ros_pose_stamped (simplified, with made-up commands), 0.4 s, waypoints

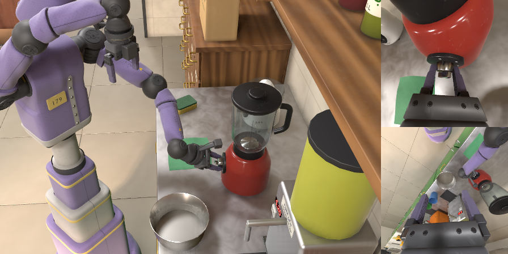R 324 60 1360, 0 0 -100, 0 100 0, 68. L 474 286 945, 40 68 -62, 60 -70 -39, 32. Camera 1006 -476 1921, -49 57 -66, 76 65 0
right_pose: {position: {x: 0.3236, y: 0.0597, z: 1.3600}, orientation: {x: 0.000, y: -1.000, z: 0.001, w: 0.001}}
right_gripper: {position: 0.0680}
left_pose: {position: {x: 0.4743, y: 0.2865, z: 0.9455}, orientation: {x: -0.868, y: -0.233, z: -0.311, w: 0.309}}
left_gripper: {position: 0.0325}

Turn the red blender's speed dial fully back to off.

right_pose: {position: {x: 0.3236, y: 0.0596, z: 1.3600}, orientation: {x: 0.000, y: -1.000, z: 0.001, w: 0.000}}
left_pose: {position: {x: 0.4742, y: 0.2835, z: 0.9475}, orientation: {x: -0.861, y: -0.299, z: -0.363, w: 0.194}}
left_gripper: {position: 0.0000}
